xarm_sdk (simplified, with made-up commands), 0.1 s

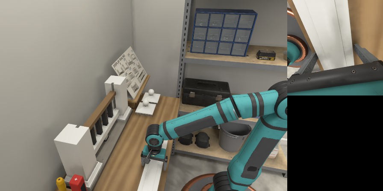R 309 322 762, 0 0 -100, 70 71 0, 108. Base. Camera -238 686 1637, 73 -41 -54, -50 -87 -1
arm.set_servo_cartesian([308.9, 321.5, 761.9, 179.9, -0.1, 135.4])
arm.set_gripper_position(832)
base.move(0.0, 0.0, 0.0)

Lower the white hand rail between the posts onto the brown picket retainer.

arm.set_servo_cartesian([309.0, 321.5, 761.8, 179.9, -0.1, 135.4])
arm.set_gripper_position(523)
